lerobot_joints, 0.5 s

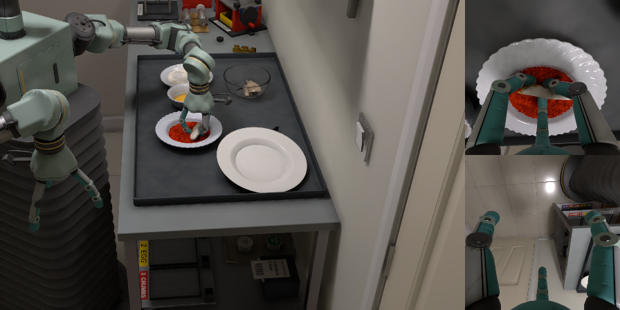R joints 108 60 -87 113 -122 131 97, 418 -318 230, 0 0 -100, 0 100 0, 142, tips 0 -82 147, 71 41 147, -71 41 147. L joints 52 64 -54 122 -146 123 -24, 393 340 27, 0 1 -100, 84 -54 0, 25, tips 0 11 146, 19 -10 146, -25 -14 147. Torso joints 381. Base. Camera 1189 -1068 1108, -35 73 -59, 89 45 3
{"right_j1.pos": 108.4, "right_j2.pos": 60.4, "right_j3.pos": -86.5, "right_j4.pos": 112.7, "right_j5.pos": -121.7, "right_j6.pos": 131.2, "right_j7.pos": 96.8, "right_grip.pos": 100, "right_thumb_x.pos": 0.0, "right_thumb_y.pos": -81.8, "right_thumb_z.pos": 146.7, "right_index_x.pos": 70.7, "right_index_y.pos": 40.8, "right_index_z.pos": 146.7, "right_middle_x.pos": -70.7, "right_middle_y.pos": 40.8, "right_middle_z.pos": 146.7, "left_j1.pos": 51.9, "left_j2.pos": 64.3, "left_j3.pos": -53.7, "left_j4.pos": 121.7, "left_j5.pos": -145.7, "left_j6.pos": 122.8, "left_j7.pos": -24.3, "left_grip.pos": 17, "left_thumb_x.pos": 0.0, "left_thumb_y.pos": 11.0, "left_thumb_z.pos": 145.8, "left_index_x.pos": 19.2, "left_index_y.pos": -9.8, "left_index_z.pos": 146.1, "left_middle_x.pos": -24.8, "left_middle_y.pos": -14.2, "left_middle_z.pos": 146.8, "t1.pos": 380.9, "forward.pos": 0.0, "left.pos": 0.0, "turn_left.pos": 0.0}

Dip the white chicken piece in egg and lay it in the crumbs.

{"right_j1.pos": 108.4, "right_j2.pos": 60.4, "right_j3.pos": -86.5, "right_j4.pos": 112.6, "right_j5.pos": -121.7, "right_j6.pos": 131.2, "right_j7.pos": 96.8, "right_grip.pos": 100, "right_thumb_x.pos": 0.0, "right_thumb_y.pos": -81.8, "right_thumb_z.pos": 146.7, "right_index_x.pos": 70.7, "right_index_y.pos": 40.8, "right_index_z.pos": 146.8, "right_middle_x.pos": -70.7, "right_middle_y.pos": 40.8, "right_middle_z.pos": 146.8, "left_j1.pos": 50.3, "left_j2.pos": 65.1, "left_j3.pos": -53.2, "left_j4.pos": 126.2, "left_j5.pos": -145.8, "left_j6.pos": 122.9, "left_j7.pos": -20.8, "left_grip.pos": 22, "left_thumb_x.pos": 0.0, "left_thumb_y.pos": 22.5, "left_thumb_z.pos": 147.3, "left_index_x.pos": 23.7, "left_index_y.pos": -13.4, "left_index_z.pos": 146.4, "left_middle_x.pos": -25.9, "left_middle_y.pos": -14.8, "left_middle_z.pos": 146.1, "t1.pos": 380.9, "forward.pos": 0.0, "left.pos": 0.1, "turn_left.pos": 0.0}
